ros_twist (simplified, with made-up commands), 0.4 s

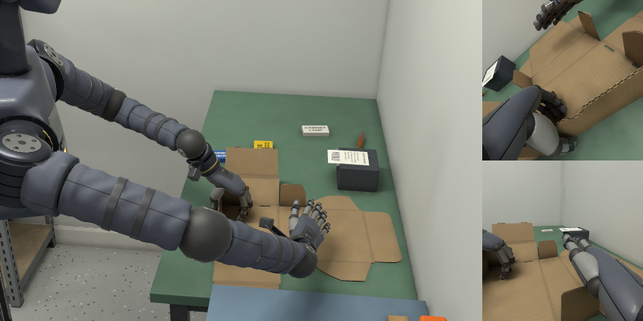R 614 -5 854, -18 70 -69, 74 56 38, 29, tips 55 104 74, 27 143 96, 4 153 102, -18 145 97, -40 123 85. L 500 149 819, -4 1 -100, -97 24 4, 45, tips 15 -17 125, 21 -75 125, 4 -77 125, -12 -78 122, -28 -79 110. Base. Camera 240 -1197 1785, 18 84 -50, 98 -20 2

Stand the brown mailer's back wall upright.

right_twist: {linear: {x: 0.010, y: 0.021, z: -0.054}, angular: {x: 0.09, y: 0.20, z: -0.14}}
right_gripper: {position: 0.029}
right_thumb: {thumb_x: 0.000, thumb_y: 0.000, thumb_z: 0.000}
right_index: {index_x: 0.000, index_y: 0.000, index_z: 0.000}
right_middle: {middle_x: 0.000, middle_y: 0.000, middle_z: 0.000}
right_ring: {ring_x: 0.000, ring_y: 0.000, ring_z: 0.000}
right_little: {little_x: 0.000, little_y: 0.000, little_z: 0.000}
left_twist: {linear: {x: 0.000, y: 0.000, z: 0.000}, angular: {x: 0.00, y: 0.00, z: 0.00}}
left_gripper: {position: 0.045}
left_thumb: {thumb_x: 0.000, thumb_y: 0.000, thumb_z: 0.000}
left_index: {index_x: 0.000, index_y: -0.002, index_z: 0.000}
left_middle: {middle_x: 0.000, middle_y: 0.000, middle_z: 0.000}
left_ring: {ring_x: 0.000, ring_y: 0.000, ring_z: 0.000}
left_little: {little_x: 0.000, little_y: 0.000, little_z: 0.000}
cmd_vel: {linear: {x: 0.000, y: 0.000}, angular: {z: 0.000}}
